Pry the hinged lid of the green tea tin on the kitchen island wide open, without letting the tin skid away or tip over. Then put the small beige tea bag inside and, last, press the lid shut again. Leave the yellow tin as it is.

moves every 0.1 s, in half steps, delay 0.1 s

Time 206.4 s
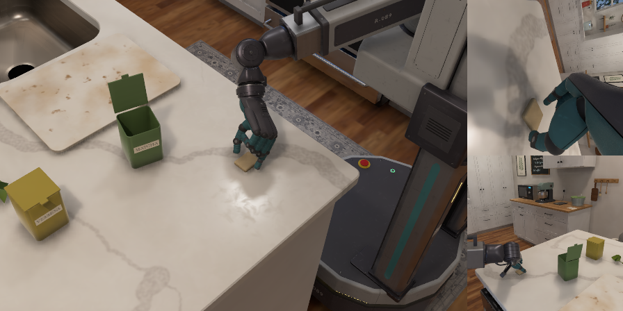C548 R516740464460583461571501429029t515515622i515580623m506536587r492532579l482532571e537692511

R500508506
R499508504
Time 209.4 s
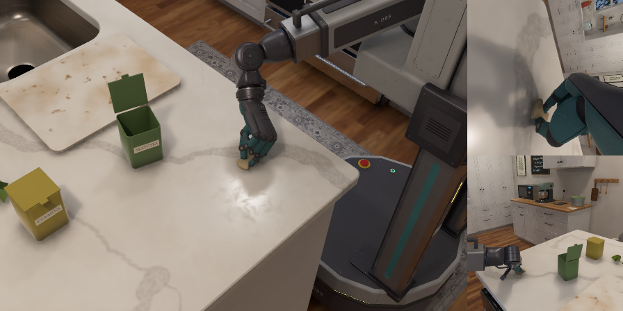C548 R516743464460583461571501429000t516537619i516560622m506532576r492529569l483530560e537694511

Rt502514496i503484495m500500496r500500496
R499506504500500500500t502513496l500501499
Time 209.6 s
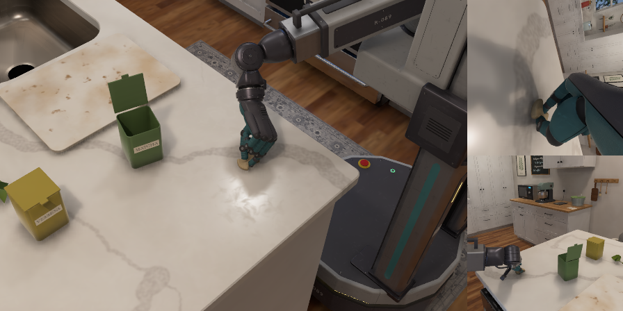C548 R516743464460583461571501429000t515539619i516559622m507532574r492528567l483530558e537694511

Rm500501498
Rt503512496i502484495m500500498r499501497l501500500
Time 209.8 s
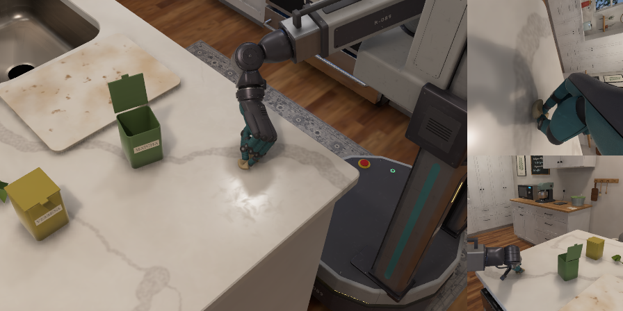C548 R516743464460583461571501429000t514542619i517558621m507532571r492528565l483531557e537694511

R499506503
R499504503t504513495
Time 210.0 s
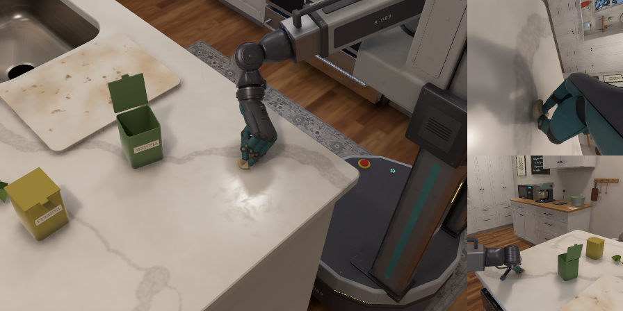C548 R516743464460583461571500429000t513542619i516558621m507533570r492529565l483531557e537694512

R499494503t504515495i503483494
R499482503
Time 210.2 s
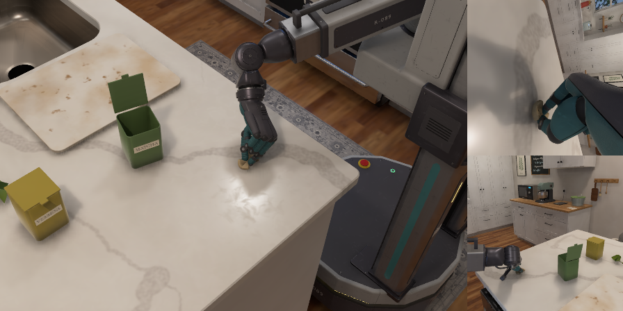C548 R516743464460583461571501429000t513541619i517556621m507532570r492529564l483531556e537694512

R496468501500504500500
R494454502499512498500t503514495i502486495
